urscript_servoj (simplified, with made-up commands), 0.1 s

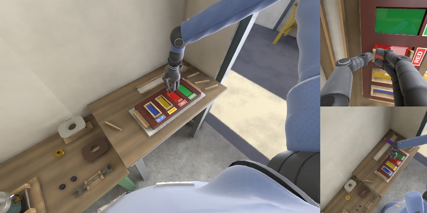R joints 112 35 -137 109 -48 1 -47, 750 -227 84, 11 6 -99, -89 -44 -12, 5, tips 0 -14 176, 15 14 178, -15 13 178. Torso joints 798. Base. Head -13 53. Camera 130 -23 745, 58 -13 -80, -23 -97 0
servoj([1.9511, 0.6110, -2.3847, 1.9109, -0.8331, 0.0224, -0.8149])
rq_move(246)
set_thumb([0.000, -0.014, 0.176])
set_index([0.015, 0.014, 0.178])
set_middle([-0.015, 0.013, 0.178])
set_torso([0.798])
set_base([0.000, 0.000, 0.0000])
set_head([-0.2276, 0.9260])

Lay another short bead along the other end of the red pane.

servoj([1.9380, 0.6120, -2.3691, 1.9067, -0.8544, 0.0129, -0.8263])
rq_move(255)
set_thumb([0.000, -0.005, 0.172])
set_index([0.015, 0.008, 0.176])
set_middle([-0.015, 0.007, 0.175])
set_torso([0.797])
set_base([0.000, 0.000, 0.0001])
set_head([-0.2282, 0.9236])
